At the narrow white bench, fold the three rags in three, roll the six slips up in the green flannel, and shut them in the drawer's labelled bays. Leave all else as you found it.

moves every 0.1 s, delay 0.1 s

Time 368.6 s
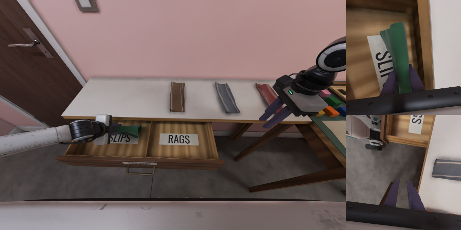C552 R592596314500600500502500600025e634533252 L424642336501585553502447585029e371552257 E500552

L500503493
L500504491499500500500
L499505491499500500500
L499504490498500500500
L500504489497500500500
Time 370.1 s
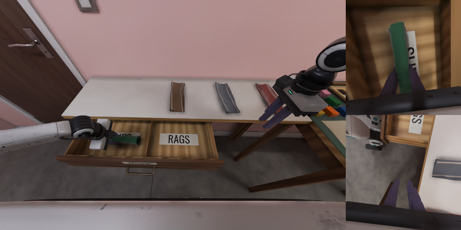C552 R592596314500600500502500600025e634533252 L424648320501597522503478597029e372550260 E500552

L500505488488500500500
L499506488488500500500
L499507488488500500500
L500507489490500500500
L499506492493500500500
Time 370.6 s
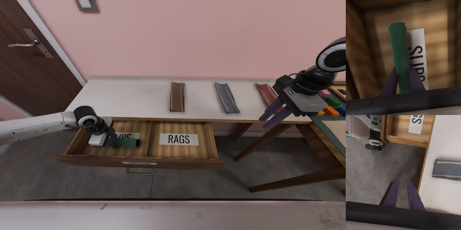C552 R592596314500600500502500600025e634533252 L424649314500600502503498600030e375551265 E500552

L499504499
hold
hold
hold
hold
hold
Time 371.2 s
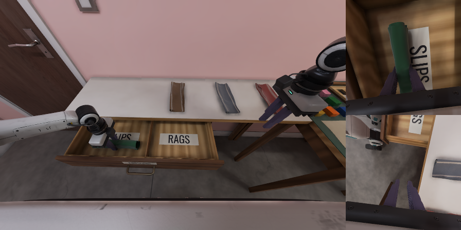C552 R592596314500600500502500600025e634533252 L424650313501600499503501600030e375551265 E500552

hold
hold
hold
hold
hold
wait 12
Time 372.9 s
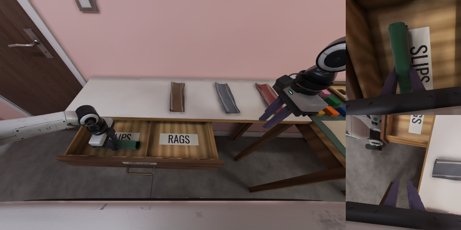C552 R592596314500600500502500600025e634533252 L424650313501600499503501600030e375551265 E500552

hold
hold
hold
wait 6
L499501502501499501500
L499500502
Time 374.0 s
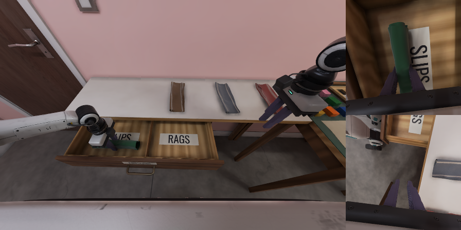C552 R592596314500600500502500600025e634533252 L424650313500600499503501600030e375551265 E500552

hold
hold
L500501503501500500500
L500501502
hold
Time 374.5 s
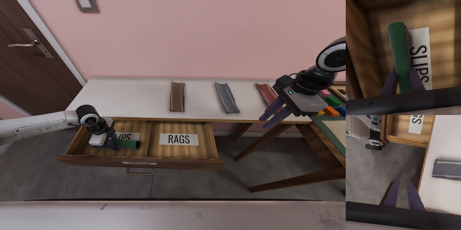C552 R592596314500600500502500600025e634533252 L424649313500600499503501600030e375551265 E500552

hold
L499501501500500500520
hold
hold
hold
hold
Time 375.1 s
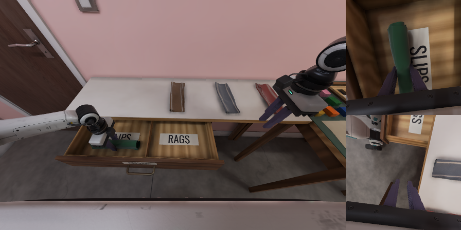C552 R592596314500600500502500600025e634533252 L424649313500600499503501600050e375551265 E500552

hold
hold
hold
hold
hold
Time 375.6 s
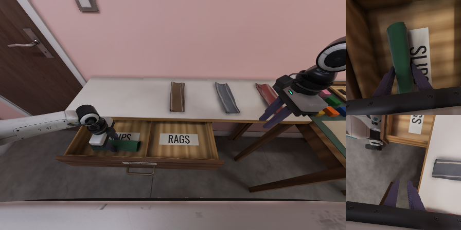C552 R592596314500600500502500600025e634533252 L424649313500600499503500600050e375551265 E500552

L500487500
L500474500
L500469500
L501470499500500500500
L504471500
